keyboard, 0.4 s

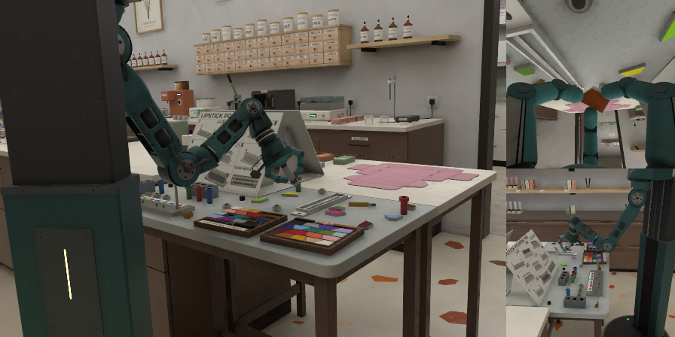R 109 283 1331, 46 79 40, -20 -35 92, 28, tips 0 -19 133, 21 12 137, -20 12 137. Base. Camera 362, -1 18 98, 100 5 0

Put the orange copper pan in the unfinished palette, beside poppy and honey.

> a51 f22 s87 k30 q16 j7 x15
